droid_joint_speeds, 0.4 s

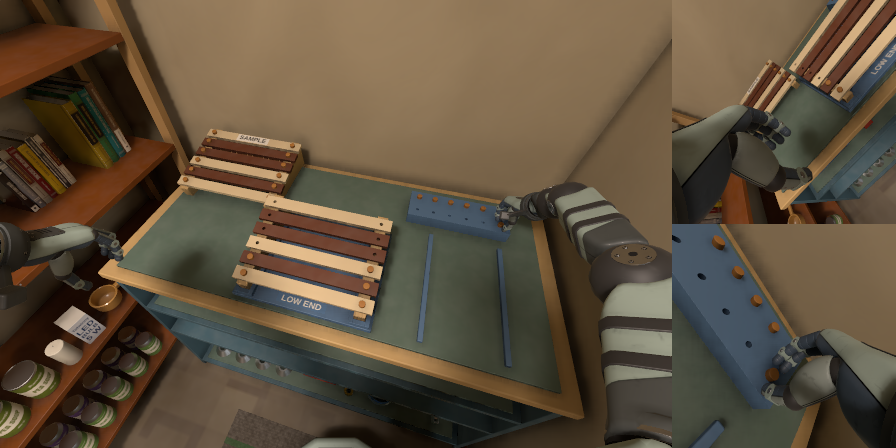R joints 88 37 54 33 28 -18 -65, 672 -454 56, -1 0 -100, 99 -10 -1, 23, tips 12 21 104, 20 57 105, 6 57 105, -8 34 55. L joints 170 17 -46 124 -32 -18 -54, 396 379 258, 1 -1 -100, -94 34 -1, 45, tips 13 -11 104, 18 -68 105, 3 -68 106, -11 -68 102. Torso joints 740. Base. Head 0 49. Camera 133 0 671, 66 0 -75, 0 -100 0

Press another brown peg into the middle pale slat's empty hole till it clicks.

[-0.04, -0.04, -0.01, -0.08, -0.02, -0.04, 0.01, 0.88, 0.000, 0.010, 0.000, 0.000, -0.013, 0.000, 0.000, -0.015, 0.000, 0.000, 0.000, 0.000, 0.00, 0.00, 0.01, 0.00, 0.00, 0.00, 0.01, 0.44, 0.000, 0.000, 0.000, 0.000, 0.000, 0.000, 0.000, 0.000, 0.000, 0.000, 0.000, 0.000, 0.000, 0.000, 0.000, 0.000, 0.00, 0.00]
